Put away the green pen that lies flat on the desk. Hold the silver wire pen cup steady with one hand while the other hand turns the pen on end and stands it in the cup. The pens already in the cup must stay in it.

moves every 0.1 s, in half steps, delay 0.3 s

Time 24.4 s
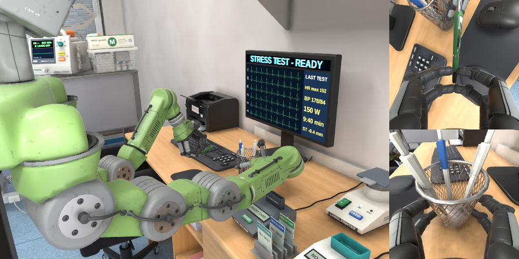C517 R545627512470547583594500534072t518455647i518543646m482541647r482457647e505594409 L497614529546588507441536427004t518511631i518491631m482494630r482506630e429607479

L437518578525508536500e511494523
L440524578522508541500e515500526
L445532574518510543500
L450540568515512543500
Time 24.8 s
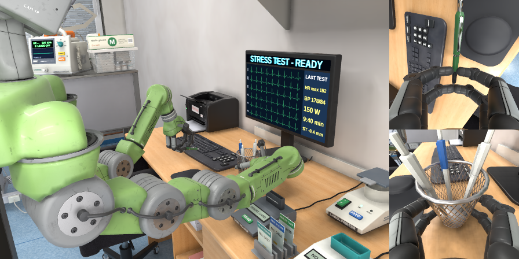C517 R545627512470547583594500534072t518455647i518543646m482541647r482457647e505593409 L482615547528593524429537440004t518511631i518491631m482494630r482506630e428603482

L457542558510514540500
L467544545505514536500
L475542531503514530500
L484538518502510521500
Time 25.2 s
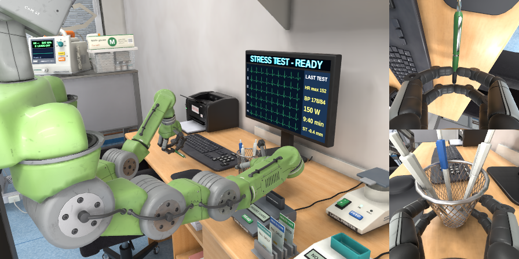C517 R545627512470547583594500534072t518455647i518543646m482541647r482457647e505593409 L470623564501594533415519451004t518511631i518491631m482494630r482506630e431605488

L491532508500506513500
L497522500
L500514497t501491494i500515490m500511493r500489493
Lt501494496i500510494m500507496r500493496
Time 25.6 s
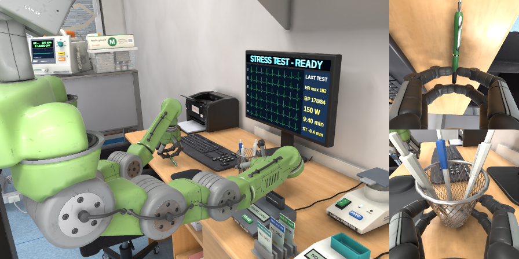C517 R545627512470547583594500534072t518455647i518543646m482541647r482457647e505593409 L465632570486593535409502459004t518511631i518491631m482494630r482506630e434609492

hold
hold
Lt500497498i500505497m500504498r500496498
Lt499500500i500501500m500501500r500499500
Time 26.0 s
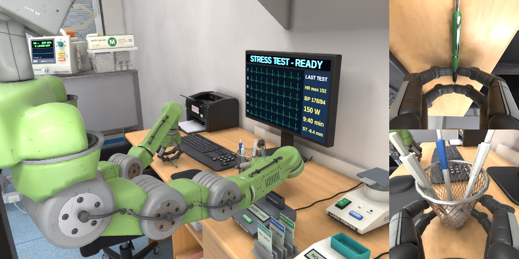C517 R545627512470547583594500534072t518455647i518543646m482541647r482457647e504593409 L465635571485593535409501459004t519511631i518491631m482494630r482506630e434611492

Lt500501500i500499500m500499500r500501500
Lt500502500i500498500m500498500r500502500
Lt500503500i500497500m500498499r500502499
Lt500507500i500492500m500491500r500509500
